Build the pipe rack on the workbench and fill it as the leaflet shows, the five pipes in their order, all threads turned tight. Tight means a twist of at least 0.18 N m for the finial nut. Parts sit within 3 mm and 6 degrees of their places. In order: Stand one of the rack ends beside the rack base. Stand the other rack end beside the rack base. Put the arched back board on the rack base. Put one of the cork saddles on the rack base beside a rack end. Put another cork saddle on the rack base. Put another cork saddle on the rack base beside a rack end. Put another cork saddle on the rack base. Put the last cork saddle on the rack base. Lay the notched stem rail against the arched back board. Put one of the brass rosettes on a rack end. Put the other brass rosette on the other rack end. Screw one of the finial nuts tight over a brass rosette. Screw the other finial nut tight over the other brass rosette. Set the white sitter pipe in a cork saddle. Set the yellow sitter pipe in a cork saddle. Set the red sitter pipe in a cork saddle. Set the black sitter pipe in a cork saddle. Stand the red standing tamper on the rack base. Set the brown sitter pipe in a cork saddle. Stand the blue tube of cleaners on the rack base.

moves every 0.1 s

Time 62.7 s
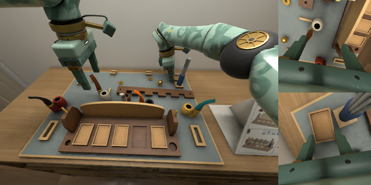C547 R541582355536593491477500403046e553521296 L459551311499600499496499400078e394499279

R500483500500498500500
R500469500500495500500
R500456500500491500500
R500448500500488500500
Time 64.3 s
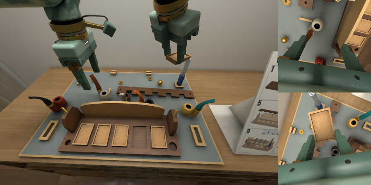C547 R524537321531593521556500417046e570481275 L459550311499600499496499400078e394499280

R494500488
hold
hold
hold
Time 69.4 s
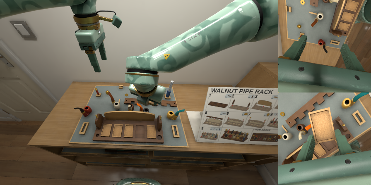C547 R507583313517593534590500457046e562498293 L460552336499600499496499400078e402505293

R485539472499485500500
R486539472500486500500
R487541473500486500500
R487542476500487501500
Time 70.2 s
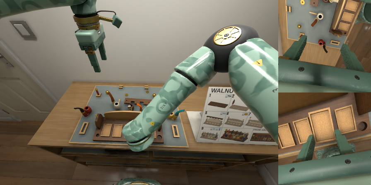C547 R498619296504593537600499492046e543522300 L460552336499600499496499400078e403505293

R500517500
hold
hold
hold
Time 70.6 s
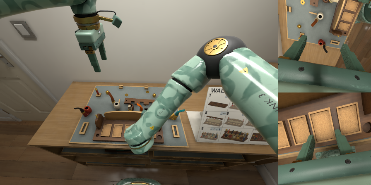C547 R498626296502593537600499496046e542525300 L460552336499600499496499400078e403505293

hold
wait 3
R501501500
R501503500
R501504500
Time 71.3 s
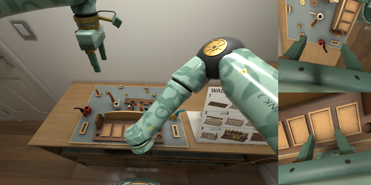C547 R498627296502593537600499496046e542525301 L460552336499600499496499400078e403505293

R500505500
R500506500
R500506500
R500505500
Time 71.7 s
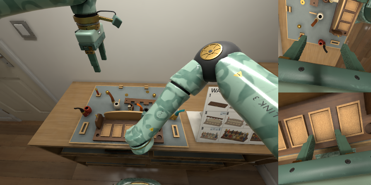C547 R498630296502593537600499496046e542528301 L460552336499600499496499400078e403505293

R500504499
hold
hold
hold
R500500500500500501510
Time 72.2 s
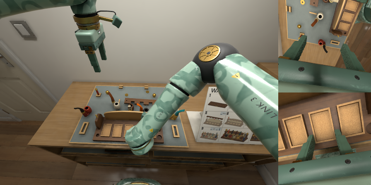C547 R498631296502593538600499496046e541529301 L460552336499600499496499400078e403505293

R500500500500500501505
hold
hold
R500498499
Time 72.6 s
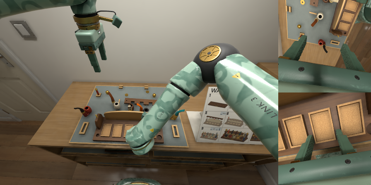C547 R498631296502593538600500496051e542529301 L460552336499600499496499400078e403505293

R500497499
R500496500
R500494500
R500489501
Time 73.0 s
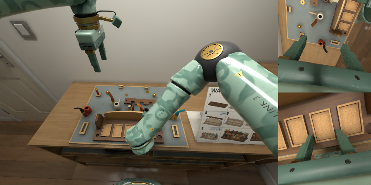C547 R498629296502593537600500496051e542527301 L460552336499600499496499400078e403505293

R501482504
R504474511498500500500
R508467522496500500500
R510463530495500501500e538473497 Le500500500
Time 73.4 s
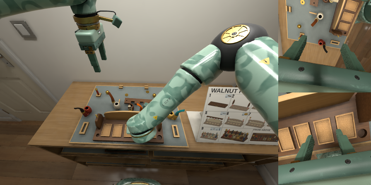C547 R500618301502594535600500496051e550518300 L460552336499600499496499400078e403505293

R511461532494500501500e540476495
R513464534493500501500e536478493
R514470538493500501500e530484493
R514479542493500501500e522495496
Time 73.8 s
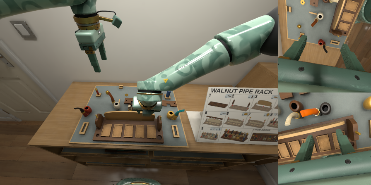C547 R505603317499597525600502496051e565509298 L460552336499600499496499400078e402505293

R516487545493500500500e517507500
R517495546493500500500e511514503
R517501547493500501500e503517505
R516511543493500501500
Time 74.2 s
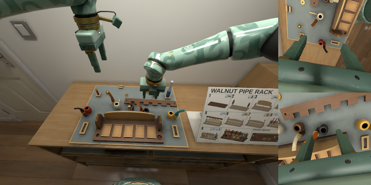C547 R511599335498599515600503495051e570514298 L460552336499600499496499400078e402505293

R513524536493500501500
R509536525494500501500 L500499500
R504546510495500500500
R500547500496500500500
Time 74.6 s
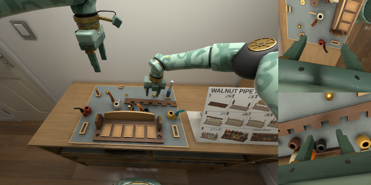C547 R516614349496600503600504494051e566529302 L460552336499600499496499400078e402505293

R499541497497500500500
R499527498
R499512499
hold
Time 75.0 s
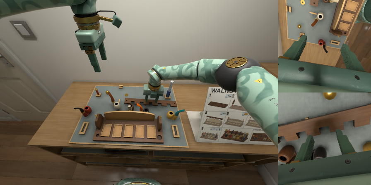C547 R516626348496600500600504494051e563538302 L460552336499600499496499400078e403505293

hold
hold
R500499499500500500540
R500499499500500501540
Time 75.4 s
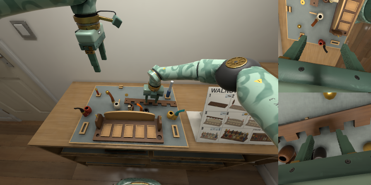C547 R516626348496600500600504494051e563538302 L460552336499600499496499400078e403505293

R500500499500500500540
R500500499500500500523
hold
hold
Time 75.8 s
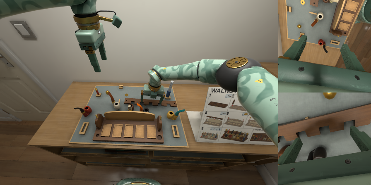C547 R516627348495600500600505494109e563538302 L460552336499600499496499400078e403505293

R500504500
R500512500
R500516500
R500516500
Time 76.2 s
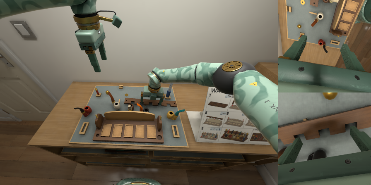C547 R516631348495600500600505494109e562541302 L460552336499600499496499400078e403505293

R500511500
hold
hold
hold
R500500500500499500460 L500500499500499500470
